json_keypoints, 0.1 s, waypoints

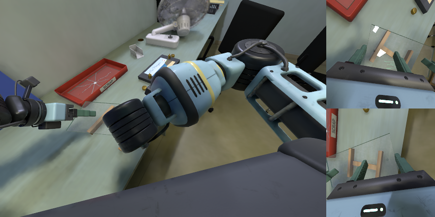R 433 23 845, 56 2 -83, -31 -93 -22, 77. L 497 231 847, 44 -35 -83, -29 -93 24, 76. Base. Camera 219 -14 1186, 58 -12 -81, -21 -98 0
{"right": {"points": [365.8, 21.5, 944.7, 447.8, 68.4, 856.3, 418.1, -21.5, 834.4]}, "left": {"points": [444.5, 273.2, 946.5, 482.9, 186.7, 858.4, 511.1, 275.9, 835.7]}, "base": [0.0, 0.0, 0.000]}

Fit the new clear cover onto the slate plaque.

{"right": {"points": [366.9, 23.2, 945.7, 448.9, 72.6, 859.1, 420.9, -15.1, 834.9]}, "left": {"points": [442.5, 266.9, 946.9, 479.0, 178.3, 860.6, 507.9, 264.5, 835.9]}, "base": [38.9, -48.1, 0.067]}
